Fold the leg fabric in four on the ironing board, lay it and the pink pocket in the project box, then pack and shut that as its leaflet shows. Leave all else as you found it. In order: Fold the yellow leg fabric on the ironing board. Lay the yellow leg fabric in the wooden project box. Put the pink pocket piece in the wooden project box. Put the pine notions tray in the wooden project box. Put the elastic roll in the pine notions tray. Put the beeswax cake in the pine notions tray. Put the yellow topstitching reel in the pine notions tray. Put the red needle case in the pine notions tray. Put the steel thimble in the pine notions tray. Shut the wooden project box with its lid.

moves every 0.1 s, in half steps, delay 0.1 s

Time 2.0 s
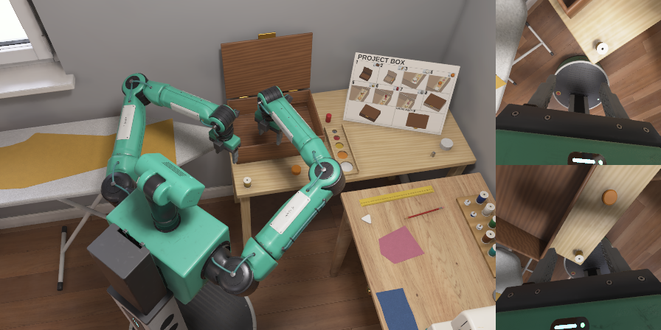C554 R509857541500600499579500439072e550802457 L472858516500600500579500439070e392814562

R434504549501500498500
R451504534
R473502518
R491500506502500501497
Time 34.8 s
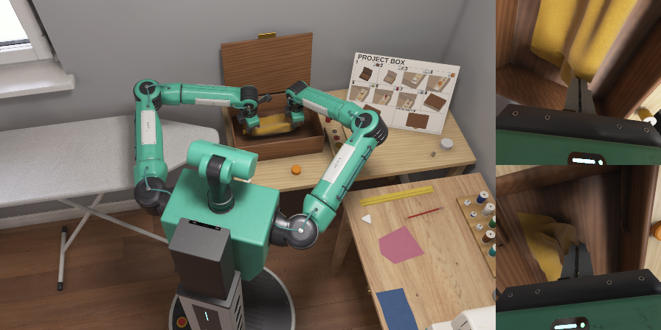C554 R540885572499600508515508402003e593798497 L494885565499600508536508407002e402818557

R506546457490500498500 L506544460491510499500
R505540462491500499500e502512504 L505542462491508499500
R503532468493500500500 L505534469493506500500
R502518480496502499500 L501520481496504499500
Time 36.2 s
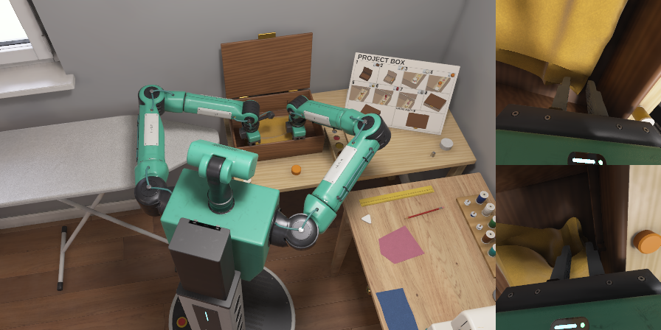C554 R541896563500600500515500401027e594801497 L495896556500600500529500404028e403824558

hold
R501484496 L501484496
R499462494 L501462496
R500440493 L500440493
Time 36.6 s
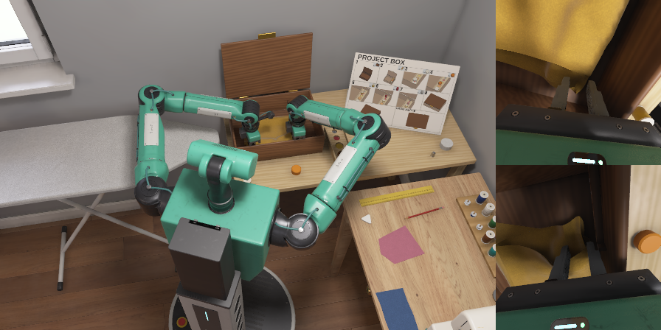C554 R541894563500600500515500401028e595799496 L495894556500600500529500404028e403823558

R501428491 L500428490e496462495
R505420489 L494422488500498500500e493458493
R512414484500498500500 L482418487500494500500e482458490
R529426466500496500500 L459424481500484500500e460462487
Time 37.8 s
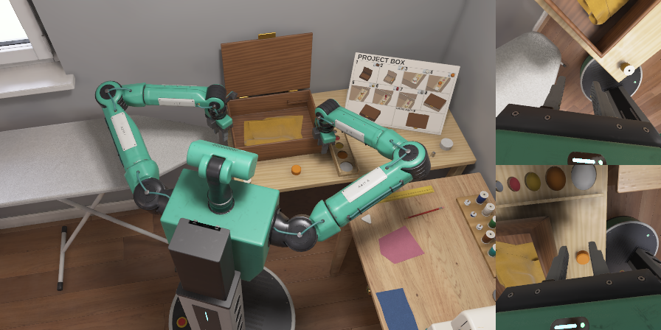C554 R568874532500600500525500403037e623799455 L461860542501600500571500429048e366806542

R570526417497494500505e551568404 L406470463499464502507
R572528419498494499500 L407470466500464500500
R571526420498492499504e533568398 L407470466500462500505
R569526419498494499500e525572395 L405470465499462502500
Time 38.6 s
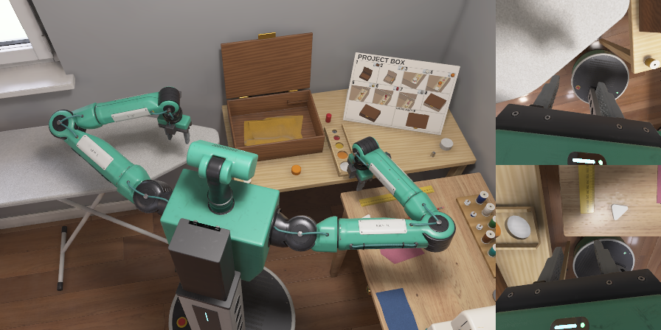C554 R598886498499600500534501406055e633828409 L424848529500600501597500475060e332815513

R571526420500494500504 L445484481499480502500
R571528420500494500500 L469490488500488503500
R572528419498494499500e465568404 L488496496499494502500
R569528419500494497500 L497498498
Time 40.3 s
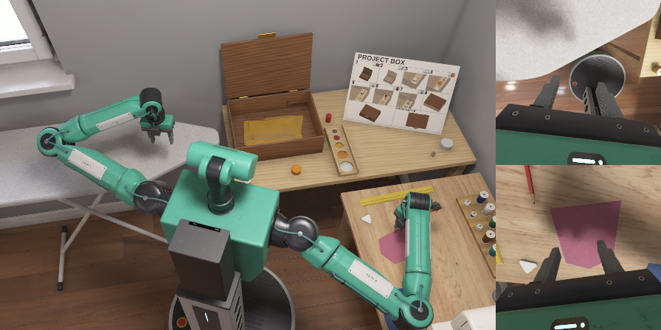C554 R635901457500600500546500411059e614855367 L414845526500600500599500489060e327819507

R494534505
R494548508503500500500
R494554508
R494548505
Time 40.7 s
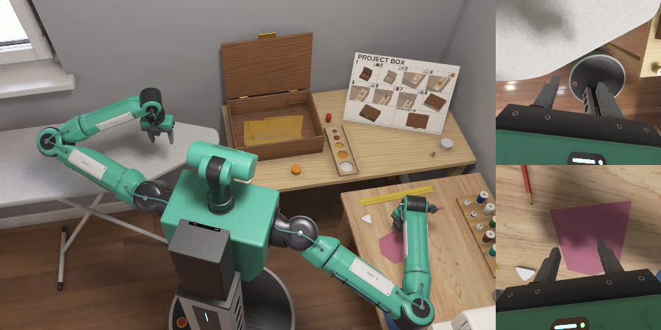C554 R634910458500600500546500411059e614853367 L414845526500600500599500489060e327819507

R495534504
R496518502
R499506502
R500506500
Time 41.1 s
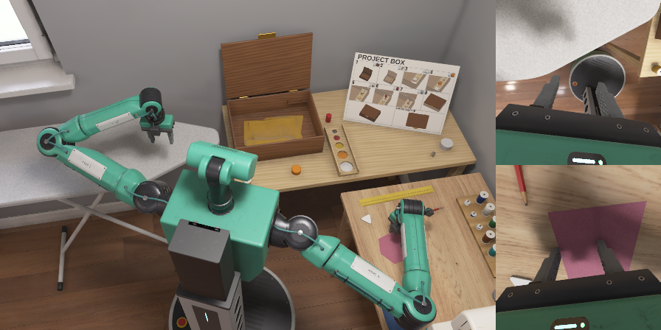C554 R633914459500600500546500411059e615852368 L414845525500600500599500489060e327819507

hold
hold
R500506497500500500490
R500504497500500500490
R498504496500500500490
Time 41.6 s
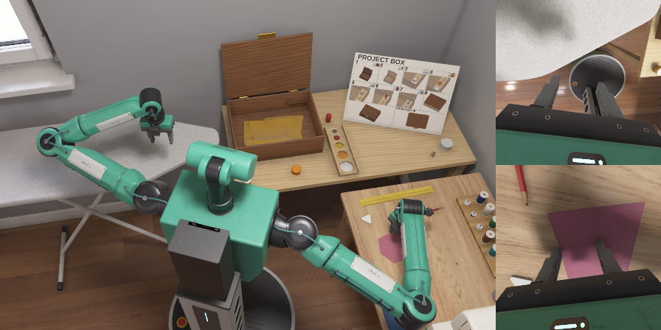C554 R633914459500600500546500411049e615852368 L414845526500600500599500489060e327819507

R500502497500500500490
R500502497500500500490
R500504497500500500490
R500504497500500500490
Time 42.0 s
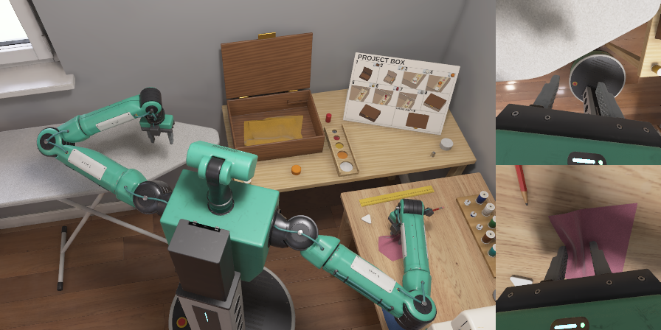C554 R633914459500600500546500411030e615852368 L414845526500600500599500489060e327819507

R500502497500500500490
R501502498500500500490
R500504500500500500490
R500504500500500500492
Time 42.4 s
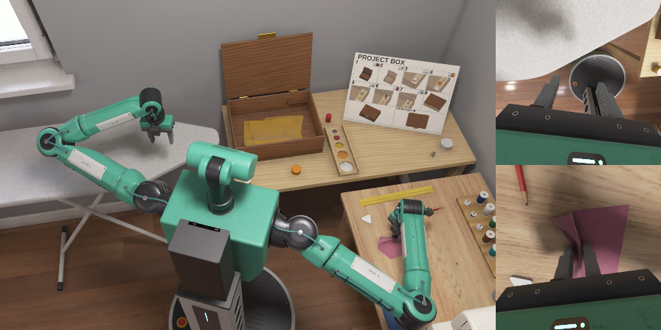C554 R633914459500600500546500411011e615852368 L414845526500600500599500489060e327819507

R500504497500502500495
R500504497
hold
hold
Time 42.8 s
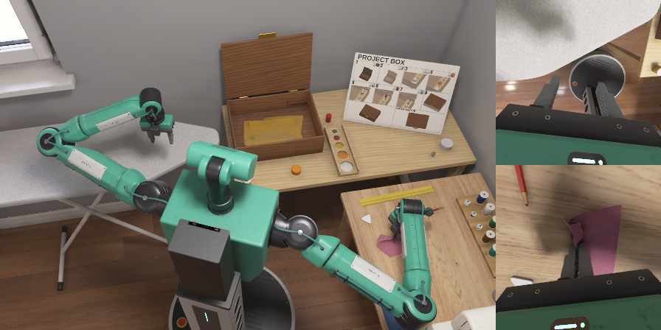C554 R633914459501600500545500411003e615851368 L414845526500600500599500489060e327819507

hold
R500480497
R498454499
R496430502502498501500e499506502
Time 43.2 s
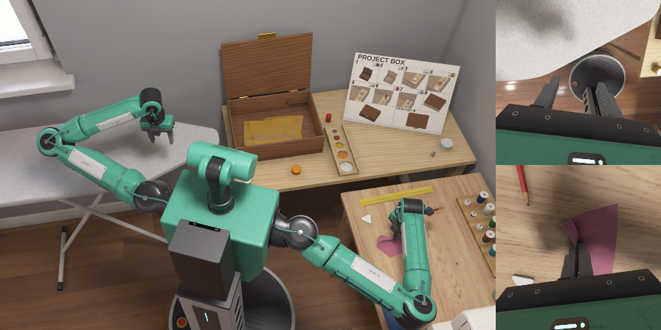C554 R633910459500600500545500411003e615851368 L414845526500600500599500489060e327819507

R490418508500496500500e506500509
R476414527500492500500e519492525
R459414547500486500500e533480547
R448422564500480500500
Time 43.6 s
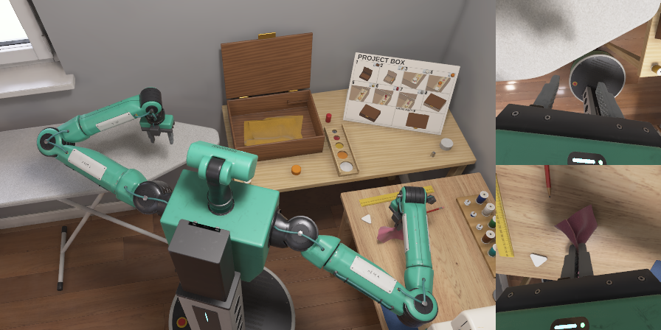C554 R628893465500600501550501414003e619850373 L414845525500600500599500489060e327819507

R441432571499478502500
R435440574499478502500
R434444576500476500500
R433448578500476500500
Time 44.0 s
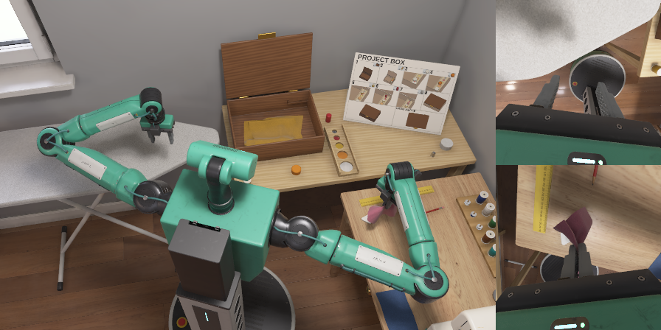C554 R616880480500600500564500423003e628839389 L414845526500600500599500489060e327819507

R432450579502476501500
R432452579502476501500
R432452579502476501500
R431452581500476500500e507428608
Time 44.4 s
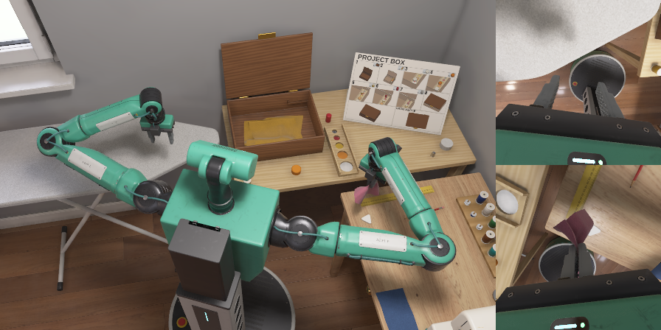C554 R602870497500600500576500435003e633827410 L414845526500600500599500489060e327819507

R431454581500474500500
R434452580500474500500
R432454579502476501500
R431456581502476501500
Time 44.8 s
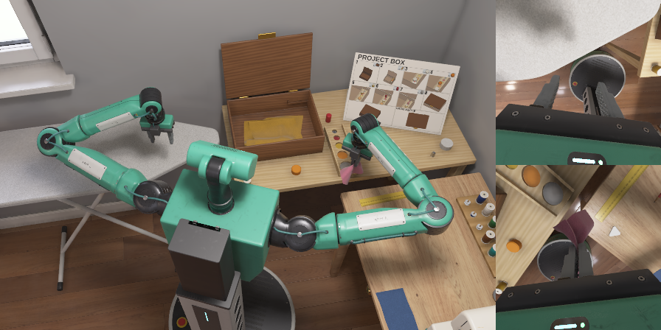C554 R588861515500600500587500450003e632813433 L414845526500600500599500489060e327819507

R431458581502474501500e469446603
R431458581500474500500e462448603
R431458581500476500500e457454599
R430462583502476501500e451462598
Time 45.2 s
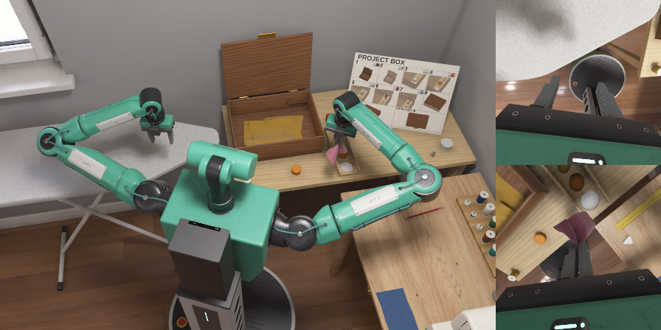C554 R573852532500600499594500467003e624802454 L414845526500600500599500489060e327819506

R431466584502474501500
R431474584502474501500
R430480585500474500500
R429492584500474500500e433488592
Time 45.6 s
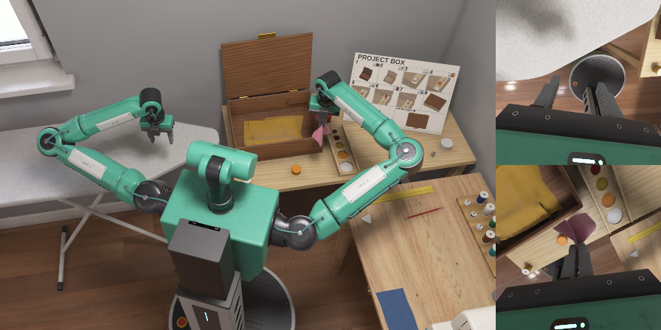C554 R559847550499600499599500485003e612797474 L414845526500600500599500489060e327819506

R429506584503474500500e429496590
R430520585503476500500e430510585
R432532582502476501500e427518583
R435544579502478501500
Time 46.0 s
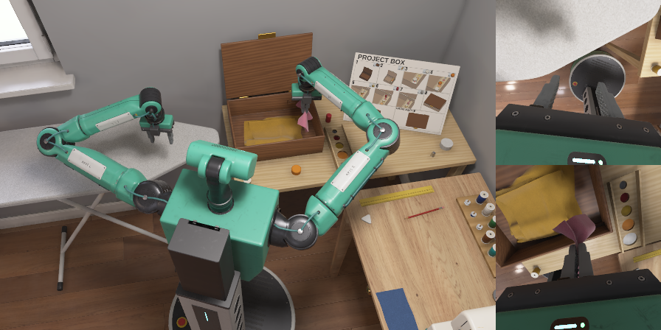C554 R544850568499600499600501503003e598798492 L413845526500600500599500489060e327819506

R439556569503480500500
R449576552501484498500
R460592536500490500500
R467596519502496501500
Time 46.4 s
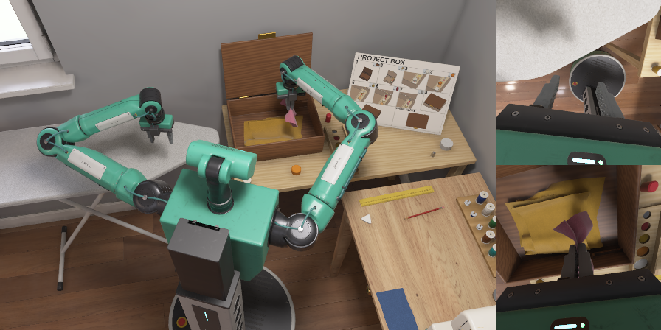C554 R532866581500600498599500515003e586806505 L413845526500600500599500489060e327819506

R465590505e480542525
R453576494e474530523
R444560490
R442548489
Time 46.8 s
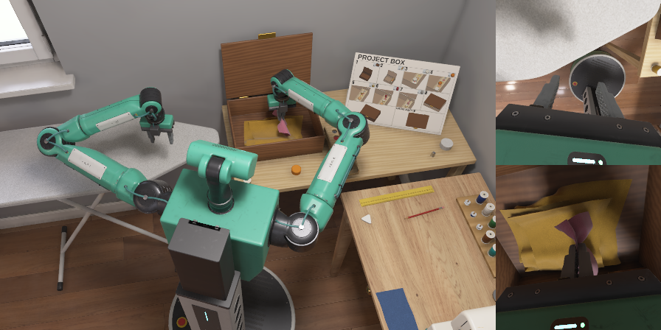C554 R522882581499600499599501515003e581813510 L413845526500600500599500489060e327819506

R449542489
R454540489
R458536490
R463532491
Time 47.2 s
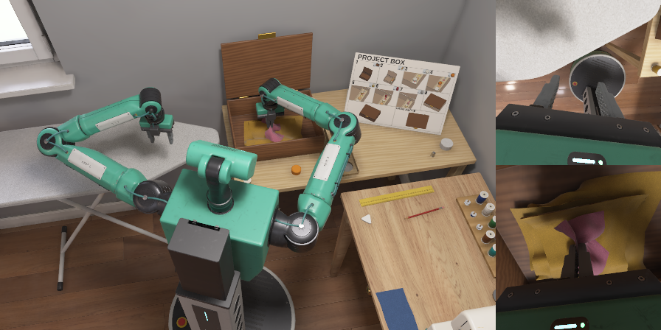C554 R512891579500600499599501515003e575817513 L413845526500600500599500489060e327819507

R469526493500498500527
R482516495
R495506497
hold
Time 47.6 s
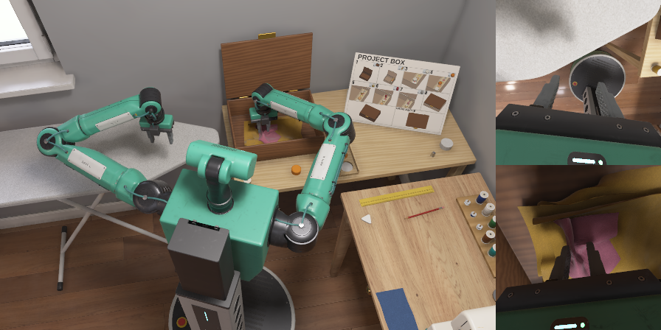C554 R508895579500600499599500516030e573819515 L413845526500600500599500489060e327819507

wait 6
R502498497
hold
hold
hold
R500476497
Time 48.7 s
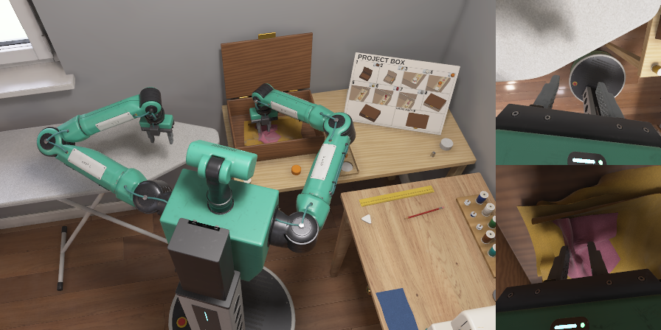C554 R508895579500600499599500516030e573819515 L413845526500600500599500489060e327819507

R495452497
R492432497
R495426494502502501500
R509422477500506500500e515452482
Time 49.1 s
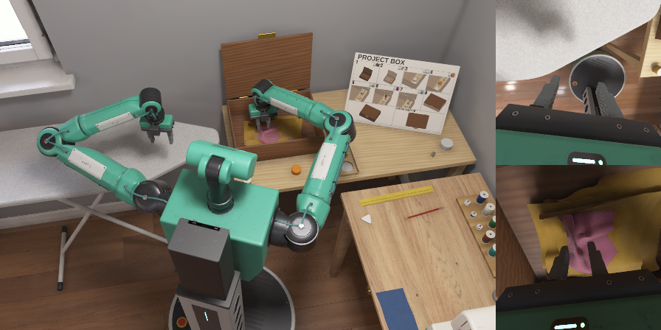C554 R507885578500600499599500516030e573814514 L413845526500600500599500489060e327819507

R527422458500510500500
R545428439501514498500
R557436430500518500500
R560440425500520500500
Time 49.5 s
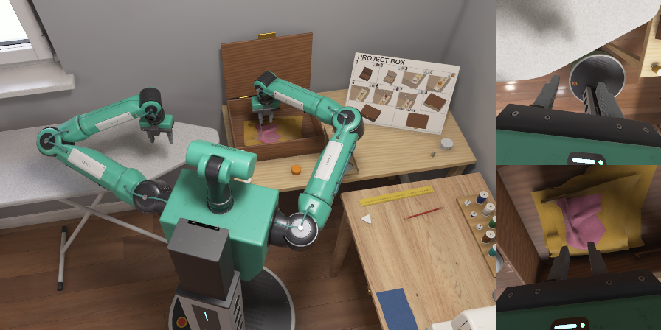C554 R513870569500600500600500508030e584803505 L413845526500600500599500489060e327819507

R561442423500520500500
R559444427500518500500
R556450431500516500500e554470440
R544460445500514500500
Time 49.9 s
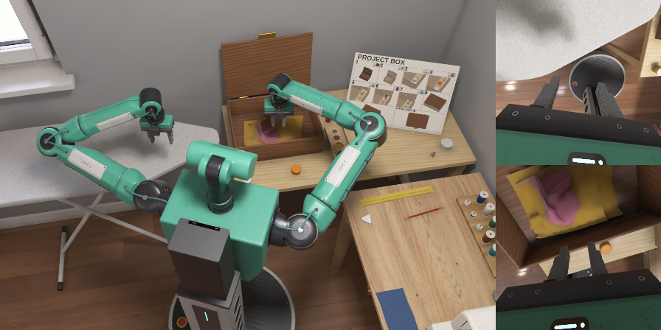C554 R525858554500600501600500494030e597796492 L413845526500600500599500489060e327819506

R529472462498510499500
R515486482
hold
R502500497500500500500
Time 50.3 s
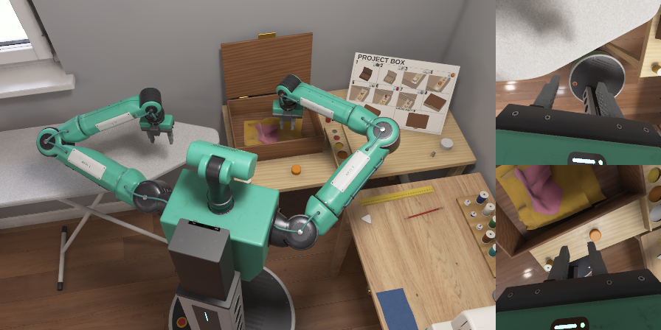C554 R530854548500600500599500489030e601794487 L413845526500600500599500489060e327819506

hold
hold
B500499500
B502493505
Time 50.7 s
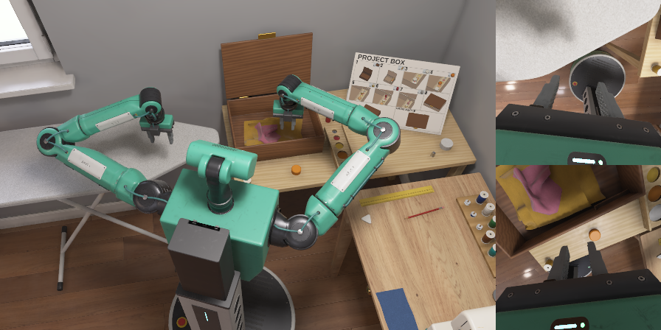C554 R530854548500600501599500488030e601794487 L413845526500600500599500489060e327819506

R501498498 B505481515
B510466527
B513454536
B516445542
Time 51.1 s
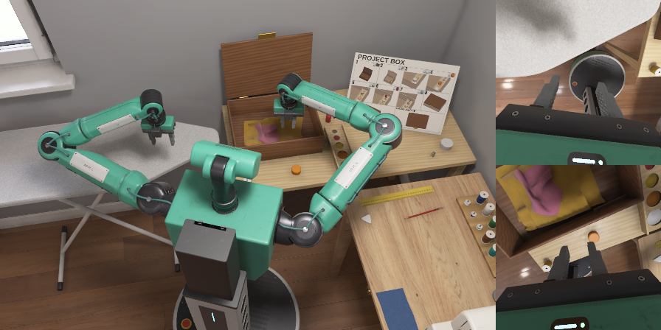C554 R533854551501600501600499494030e610794496 L418845522500600500600500494060e335818497

B517441545
B518440546
B517444544
B515450539
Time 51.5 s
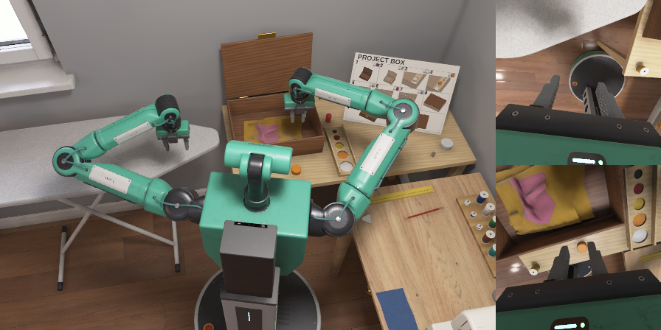C554 R542854559500600501600500507030e624794514 L432845516500600500600500507060e352819479

B512460531
B508472522
B504487511
hold
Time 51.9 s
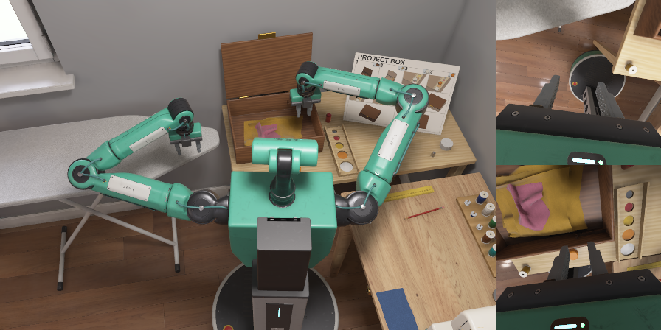C554 R547854565500600500599500515030e631794525 L441845513500600500599501515060e362819471

hold
hold
hold
hold
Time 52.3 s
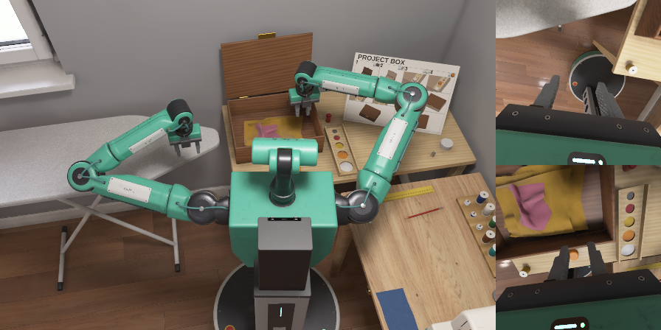C554 R546854564500600501599499515030e630794525 L439845512500600500599500515060e361819471

hold
hold
hold
R516510487
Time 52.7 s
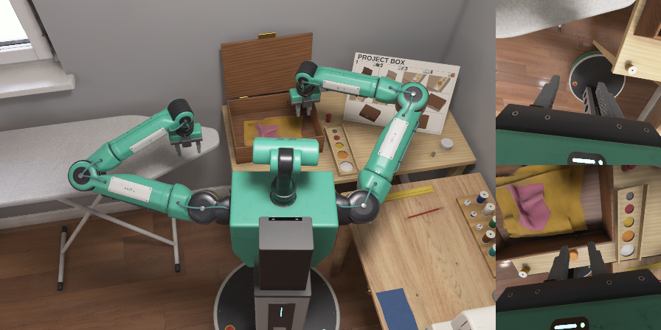C554 R546854564500600501599500515030e631794525 L440845512500600500599500515060e362819471

R534524475
R554538462
R564546454
R568554448
